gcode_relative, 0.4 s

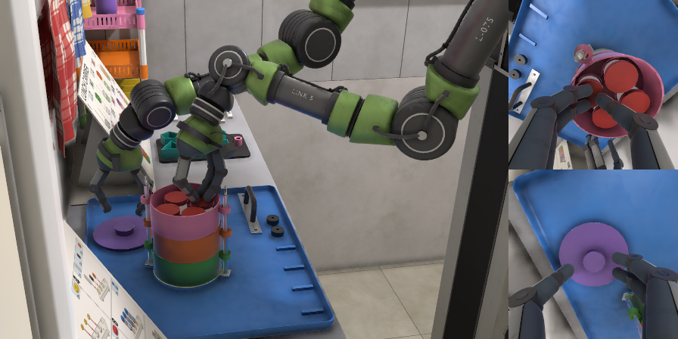R 683 -119 70, 0 0 -100, -98 17 0, 50, tips 0 -34 145, 12 33 147, -12 33 147. L 541 26 165, 2 0 -100, 87 50 1, 4, tips 0 11 145, 12 -10 145, -12 -10 146. Base. Camera 660 1103 761, -18 -87 -45, -98 19 2

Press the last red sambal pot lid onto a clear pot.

T1 G91 G1 X1.3 Y-0.1 Z-1.1 A0.0 B0.0 C0.0 S50.2
T2 G91 G1 X1.8 Y-0.2 Z31.7 A0.0 B0.0 C0.0 S0.0
T2 M100 (thumb) 0.0 -12.6 -6.8
T2 M100 (index) 0.0 10.6 -5.0
T2 M100 (middle) 0.0 10.6 -5.2
